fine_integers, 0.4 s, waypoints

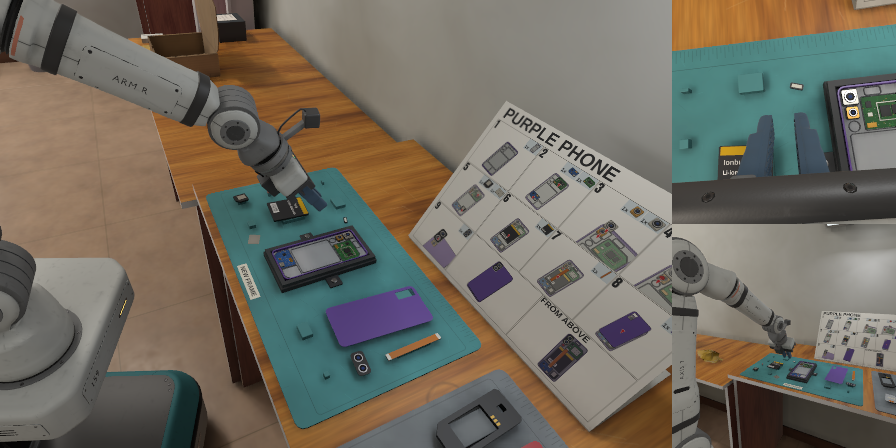R 563 149 55, 56 20 -80, 34 -94 0, 17. Base. Camera 529 -441 513, 9 75 -66, 100 -7 6
56345,14859,5495,-28425,-5011,-9403,1691,0,0,0

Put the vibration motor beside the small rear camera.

48351,21995,5251,-28218,-4367,-10253,1700,0,0,0
